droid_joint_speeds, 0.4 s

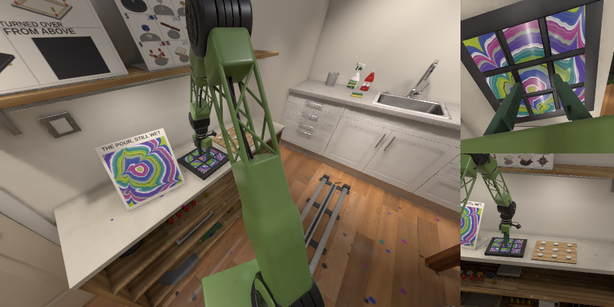R joints -9 32 115 0 33 65, 746 114 887, -1 0 -100, -83 -56 1, 58. Torso joints 550. Base. Camera 22 170 1482, 74 -22 -63, -29 -96 0

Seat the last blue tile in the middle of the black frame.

[-0.08, -0.34, 0.27, -0.01, 0.07, -1.09, 0.04, 0.000, 0.000, 0.000, 0.000]
